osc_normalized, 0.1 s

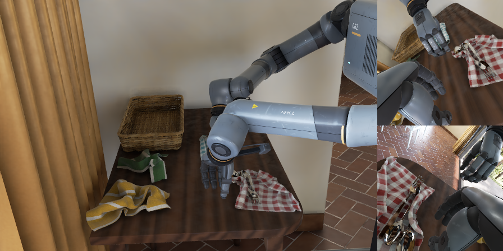R 526 26 73, 1 1 -100, 15 99 1, 31, tips 16 23 123, 26 71 124, 6 70 124, -15 71 121. L 562 233 108, 1 0 -100, -17 98 0, 30, tips 17 -23 123, 26 -70 125, 6 -70 125, -15 -71 121. Base. Camera 647 1064 648, -1 -92 -40, -100 3 -4

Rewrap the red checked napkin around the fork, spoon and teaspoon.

[-0.001, 0.001, -0.043, 0.000, 0.000, 0.000, 0.36, 0.000, 0.000, 0.000, 0.000, 0.000, 0.000, 0.000, 0.000, 0.000, 0.000, 0.000, 0.000, 0.000, 0.000, 0.000, 0.000, 0.000, 0.000, 0.36, 0.000, 0.000, 0.000, 0.000, 0.000, 0.000, 0.000, 0.000, 0.000, 0.000, 0.000, 0.000, 0.000, 0.000, 0.000]
